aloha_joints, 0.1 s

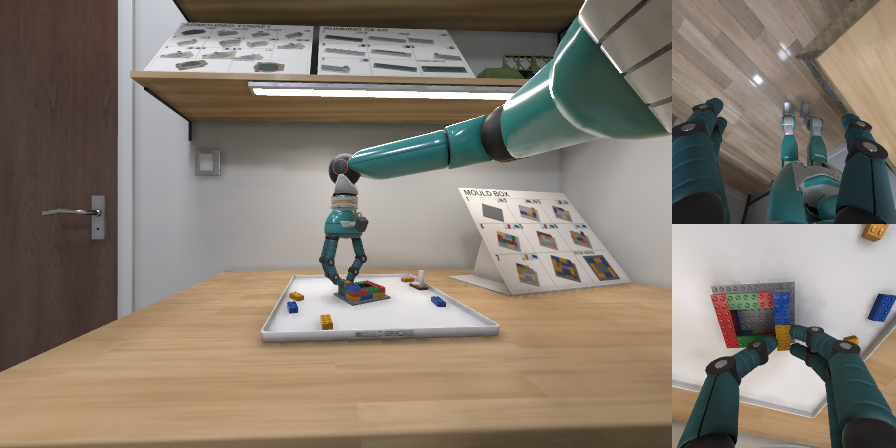R joints 89 97 -65 99 100 -83 -47, 487 -427 45, 0 1 -100, 30 95 1, 12, tips 0 -15 146, 12 14 147, -12 14 147. L joints 138 69 -84 103 -63 95 -26, 470 156 219, 0 0 -100, 0 -100 0, 126, tips 0 75 145, 12 -74 147, -12 -74 147. Torso joints 384. Base. Head -46 0. Camera 158 -65 160, 70 -72 0, -72 -70 0
[2.406, 1.212, -1.474, 1.804, -1.104, 1.661, -0.451, 1.00, 0.000, 0.075, 0.145, 0.012, -0.074, 0.147, -0.012, -0.074, 0.147, 1.558, 1.687, -1.141, 1.734, 1.744, -1.440, -0.818, 0.10, 0.000, -0.015, 0.146, 0.012, 0.014, 0.147, -0.012, 0.014, 0.147, 0.384, 0.000, 0.000, 0.000, -0.800, -0.001]

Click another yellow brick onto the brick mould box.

[2.406, 1.212, -1.474, 1.804, -1.104, 1.661, -0.451, 1.00, 0.000, 0.075, 0.145, 0.012, -0.074, 0.147, -0.012, -0.074, 0.147, 1.559, 1.682, -1.140, 1.732, 1.742, -1.441, -0.816, 0.00, 0.000, -0.015, 0.145, 0.012, 0.012, 0.147, -0.012, 0.012, 0.147, 0.384, 0.000, 0.000, 0.000, -0.798, -0.001]
